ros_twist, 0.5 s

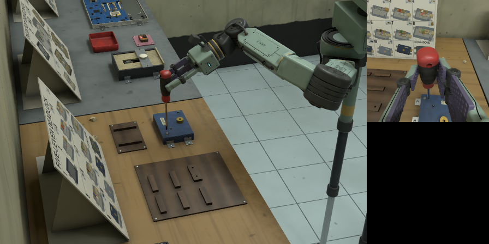R 747 -5 196, 87 14 -48, 16 -99 -1, 33. Base. Camera 982 1520 1063, -15 -82 -55, -98 18 -1

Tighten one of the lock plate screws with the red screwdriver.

twist: {linear: {x: 0.002, y: 0.026, z: -0.011}, angular: {x: 0.00, y: -0.02, z: 0.00}}
gripper: {position: 0.027}
cmd_vel: {linear: {x: 0.000, y: 0.000}, angular: {z: 0.000}}
